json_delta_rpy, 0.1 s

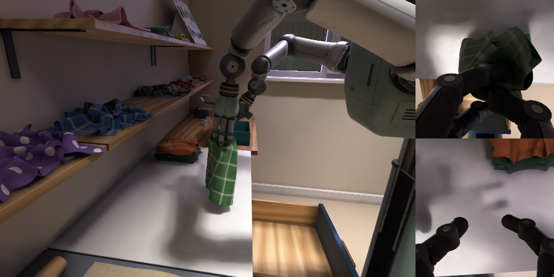R 552 -245 956, 53 1 -85, 2 -100 0, 37, tips 0 -28 145, 23 102 130, 0 27 147, -23 103 129. L 529 46 1009, 9 0 -100, -1 -100 0, 0, tips 0 0 139, 23 15 138, 0 -14 148, -23 14 138. Base. Camera 445 797 1268, 16 -93 -32, -98 -18 2

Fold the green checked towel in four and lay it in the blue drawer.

{"left": {"position": {"x": -10.7, "y": -3.5, "z": 2.7}}}
